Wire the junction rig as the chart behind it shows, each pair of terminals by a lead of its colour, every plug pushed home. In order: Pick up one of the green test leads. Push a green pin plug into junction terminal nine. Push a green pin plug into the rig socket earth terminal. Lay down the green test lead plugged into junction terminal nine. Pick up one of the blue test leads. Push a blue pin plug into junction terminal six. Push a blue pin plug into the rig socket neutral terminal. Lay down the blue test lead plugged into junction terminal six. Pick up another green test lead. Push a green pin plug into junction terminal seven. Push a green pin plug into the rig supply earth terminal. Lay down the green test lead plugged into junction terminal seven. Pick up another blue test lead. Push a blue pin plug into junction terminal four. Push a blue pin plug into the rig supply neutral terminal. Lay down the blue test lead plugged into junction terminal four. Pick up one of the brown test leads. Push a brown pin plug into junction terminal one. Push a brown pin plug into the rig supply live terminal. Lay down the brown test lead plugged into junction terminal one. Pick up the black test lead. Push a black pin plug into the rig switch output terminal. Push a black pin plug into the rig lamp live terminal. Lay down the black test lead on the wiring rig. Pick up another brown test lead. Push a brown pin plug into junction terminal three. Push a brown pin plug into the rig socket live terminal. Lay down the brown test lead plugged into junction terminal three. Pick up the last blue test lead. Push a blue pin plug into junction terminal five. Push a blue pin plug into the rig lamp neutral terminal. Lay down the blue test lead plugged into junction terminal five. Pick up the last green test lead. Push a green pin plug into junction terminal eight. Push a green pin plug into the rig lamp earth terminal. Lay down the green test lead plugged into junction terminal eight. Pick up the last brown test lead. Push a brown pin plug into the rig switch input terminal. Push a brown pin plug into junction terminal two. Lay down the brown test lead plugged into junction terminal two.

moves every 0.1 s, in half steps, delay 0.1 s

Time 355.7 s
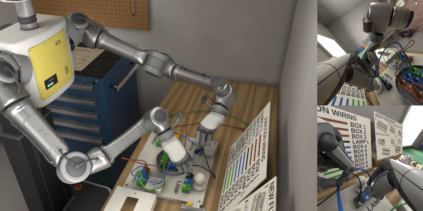C533 R527713464535594507528497404000t517540633i518561635m507549567r489547560e427682441 L540702481480594471551535578000t519453623i520442625m507452568r489454560e497652566

R498504501500502500500t501515494i503483493 L496502500t502484491
Rt501516494 L496498502t502484492
Rt501516494r500499500 Lt502484492
Rt501516494m500499501 Lt502484491
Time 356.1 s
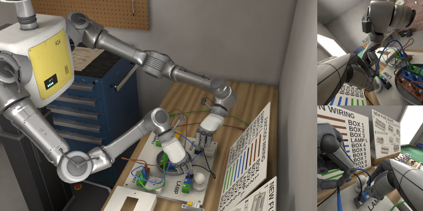C533 R527714464535594507527497404000t517539633i519561635m507549567r489547559e427682442 L540703481481594472552534579000t519453623i520442625m507452568r489454560e497652565

Rt501516494 Lt502484491
Rt501516495r500500501 Lt502484491
R497496499t501517494 L494496501t502484492
Rt501517494 Lt502484492
Rt501517494 Lt502484491
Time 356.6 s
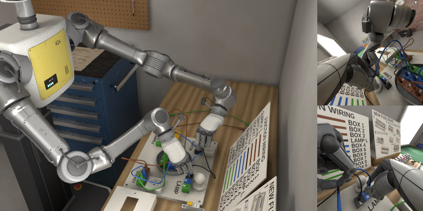C533 R527713464535594507527497404000t517539634i519561635m507548568r489547560e427682441 L540703481481594472552534579000t519453623i520442625m507452568r489454560e497652566

Rt501517494 Lt502484491
Rt501517494 Lt502484491
R498500501t502517494 Lt502484492
R497508499503500501500t502517494 Lt502484492
R497516499506500499500t502517494 Lt502484491
R497520499t502517494 Lt502484491
R496520500 Lt502484491
